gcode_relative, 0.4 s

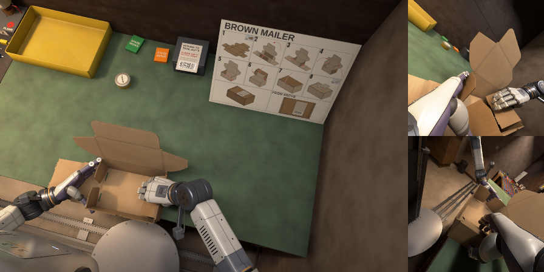R 288 -137 923, 0 4 -100, -4 100 4, 59, tips 15 29 124, 15 109 121, 5 97 125, -12 97 122, -28 96 106. L 275 54 931, 0 -100 -8, -100 0 -2, 96, tips -15 24 110, 26 -142 99, 5 -146 110, -17 -139 104, -31 -124 84. Base. Camera 208 -292 1871, 32 7 -94, 25 -97 1

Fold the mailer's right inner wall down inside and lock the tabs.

T1 G91 G1 X0.0 Y0.0 Z0.0 A0.0 B0.0 C0.0 S39.0
T1 M100 (index) 7.2 -27.1 4.3
T1 M100 (middle) -2.2 -13.8 0.0
T1 M100 (ring) -0.4 -25.5 -1.1
T1 M100 (little) -2.9 -5.5 2.6
T2 M100 (thumb) -3.6 -0.8 -1.4
